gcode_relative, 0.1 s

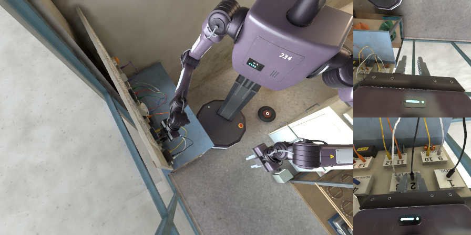R 539 -237 220, 44 -21 -87, 44 90 0, 24. L 408 198 283, 26 -14 -96, 48 88 0, 30. Base. Camera 632 -44 1125, -24 -21 -95, -56 83 -4

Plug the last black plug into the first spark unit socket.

T1 G91 G1 X-16.4 Y8.0 Z8.4 A0.0 B0.0 C0.0 S30.1
